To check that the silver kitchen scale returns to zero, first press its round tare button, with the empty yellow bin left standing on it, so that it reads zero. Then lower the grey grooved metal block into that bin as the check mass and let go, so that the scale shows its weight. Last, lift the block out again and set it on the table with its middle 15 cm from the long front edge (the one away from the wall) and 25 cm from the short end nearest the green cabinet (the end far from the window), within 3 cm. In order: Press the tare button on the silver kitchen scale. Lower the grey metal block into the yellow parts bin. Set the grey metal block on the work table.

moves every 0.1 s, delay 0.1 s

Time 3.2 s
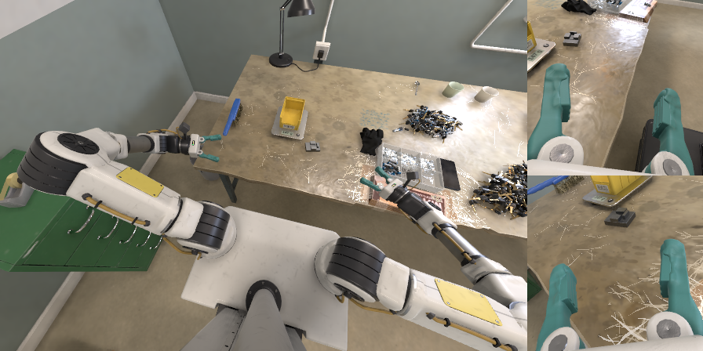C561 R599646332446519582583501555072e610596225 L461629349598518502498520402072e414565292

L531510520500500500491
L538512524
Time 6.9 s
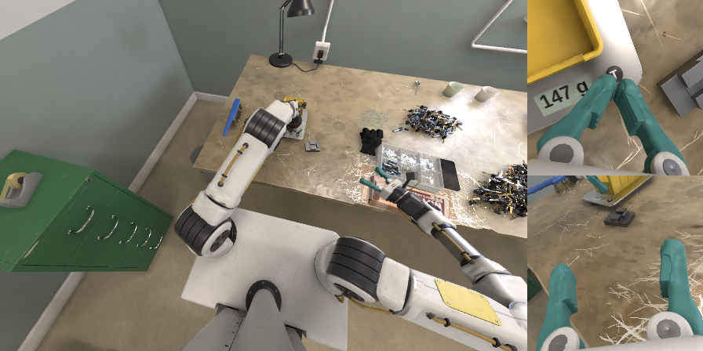C561 R598647332445519582583501555072e610596224 L541667403532591527564500423000e499582325

L501503501
L501504501
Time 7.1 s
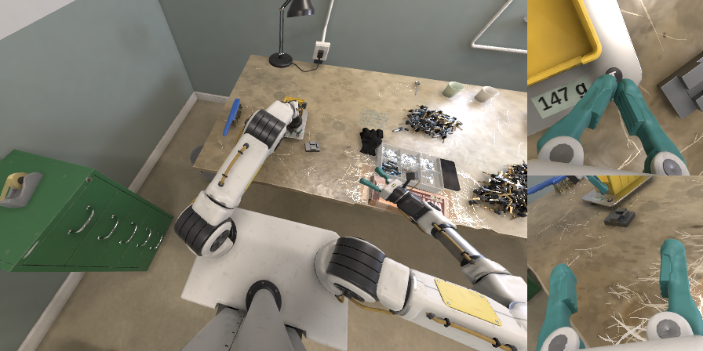C561 R598647332445519582583501555072e610596224 L541668403532591527564500423000e499583325

L501503502
L502503501
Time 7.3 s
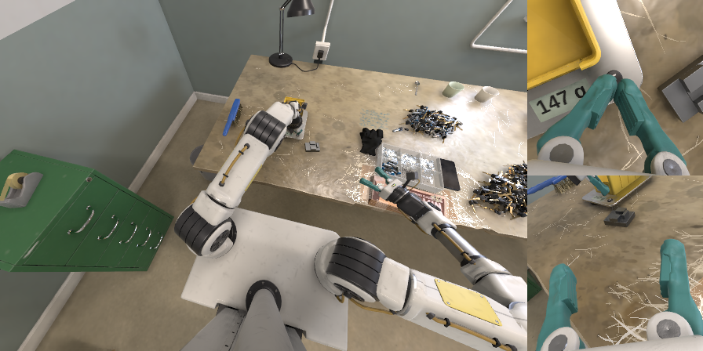C561 R598647332445519582583501555072e610596224 L542669404532591527564500423000e499585325

L502504501
L502504501
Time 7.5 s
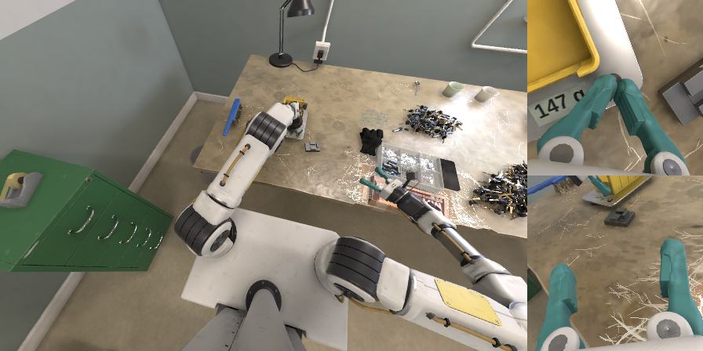C561 R598647332445519582583501555072e610596224 L543670404532591527564500423000e499586326

L501504502
L500504501
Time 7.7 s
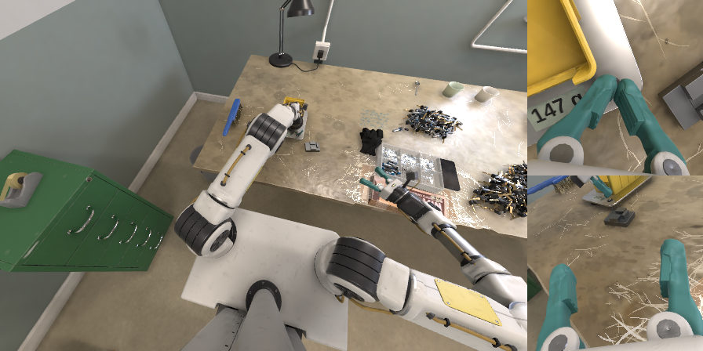C561 R598647332445519582583501555072e610596224 L543671405532591527564500423000e500587326

L500504500
L500504500
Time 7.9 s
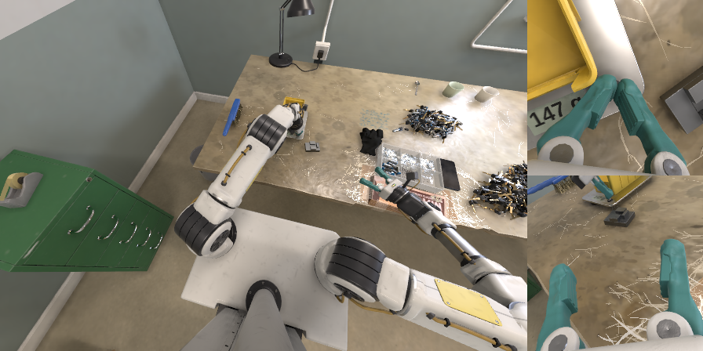C561 R598647332445519582583501555072e610596224 L543672405532591527564500423000e500588326

L499504500
L499504499
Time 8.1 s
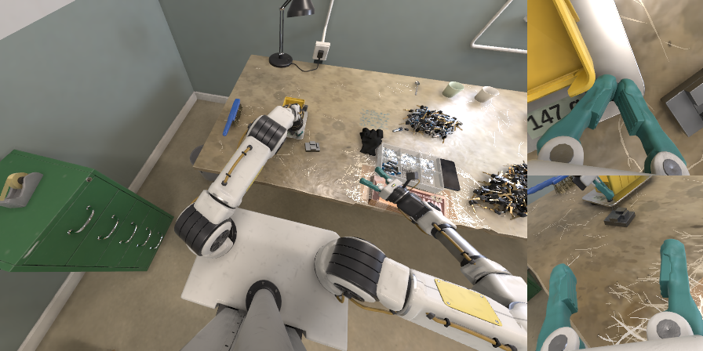C561 R598647332445519582583501555072e610596224 L543673405532591527564500423000e500589327

L499503499
L499503499
